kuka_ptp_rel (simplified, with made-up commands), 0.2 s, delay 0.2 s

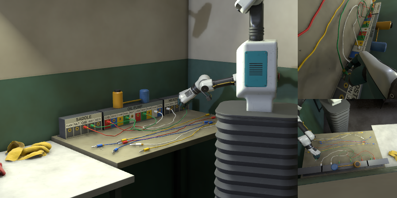R joints -15 67 98 48 -31 -44, 455 -573 883, 38 -58 -72, 71 68 -17, 2, tips 15 34 125, 16 59 126, 7 44 66, -10 41 59, -22 40 53. Torso joints 359. Base. Camera -96 1880 1442, 29 -94 -20, -95 -30 -1

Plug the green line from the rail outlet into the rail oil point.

PTP_REL {A1 4.87, A2 -1.73, A3 -4.32, A4 8.19, A5 -4.16, A6 -13.80}
GRIP(0.0)
